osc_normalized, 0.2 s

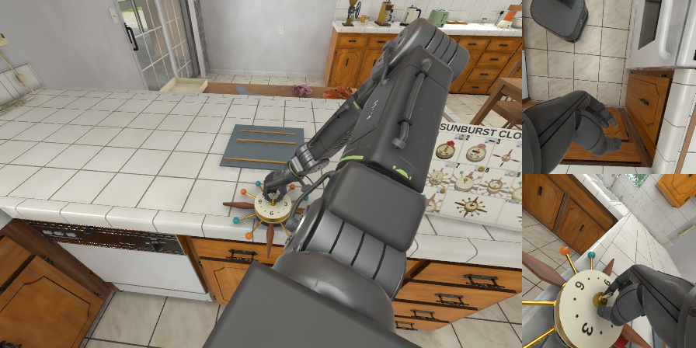R 273 -499 65, 0 0 -100, 95 32 0, 7, tips 13 26 104, 14 54 105, 6 37 53, -8 36 47, -18 35 43. L 382 713 171, 28 85 -44, 16 41 90, 21, tips 10 -18 104, 17 -47 105, 0 -56 107, -8 -34 51, -18 -31 46. Base. Head -62 43. Camera 91 -75 604, 35 -64 -68, -88 -47 0

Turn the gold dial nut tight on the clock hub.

[-0.001, 0.003, 0.002, 0.000, 0.000, 0.000, 0.80, -0.012, -0.028, 0.006, -0.001, 0.028, 0.006, 0.000, 0.000, 0.000, 0.000, 0.000, 0.000, 0.000, 0.000, 0.000, -0.001, 0.003, -0.002, 0.000, 0.000, 0.000, 0.48, 0.000, 0.000, 0.000, 0.000, 0.000, 0.000, 0.000, 0.000, 0.000, 0.000, 0.000, 0.000, 0.000, 0.000, 0.000, 0.000, 0.000, 0.000, 0.000, 0.000]
